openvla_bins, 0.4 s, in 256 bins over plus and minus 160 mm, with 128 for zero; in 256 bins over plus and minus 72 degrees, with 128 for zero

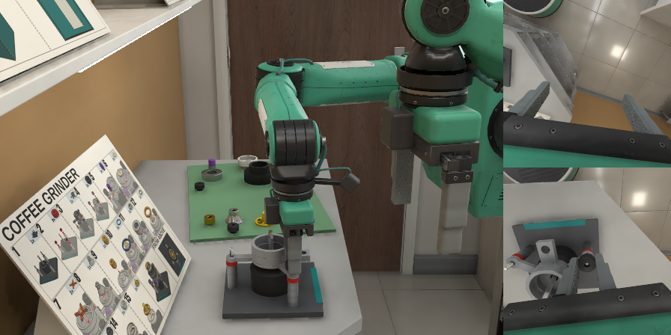R 69 157 981, 2 94 35, 10 34 -93, 25. L 177 49 608, 3 94 34, 13 33 -93, 110. Camera 1457, -3 -94 -34

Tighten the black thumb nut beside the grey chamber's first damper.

128 128 128 130 213 159 0 128 128 128 128 128 128 255
